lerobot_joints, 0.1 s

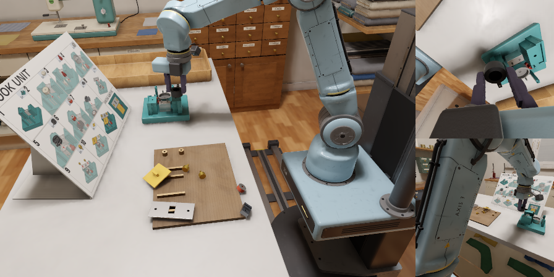R joints 19 17 6 94 -25 81 -104, 517 -113 119, 0 1 -100, 93 -37 0, 35. Torso joints 326. Camera 533 727 542, -8 -81 -59, -99 12 -3
{"j1.pos": 18.9, "j2.pos": 17.1, "j3.pos": 6.4, "j4.pos": 94.4, "j5.pos": -25.0, "j6.pos": 81.4, "j7.pos": -103.5, "grip.pos": 48, "t1.pos": 326.1}

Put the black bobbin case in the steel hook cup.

{"j1.pos": 23.2, "j2.pos": 21.8, "j3.pos": 6.1, "j4.pos": 87.7, "j5.pos": -26.1, "j6.pos": 83.5, "j7.pos": -114.5, "grip.pos": 44, "t1.pos": 326.0}
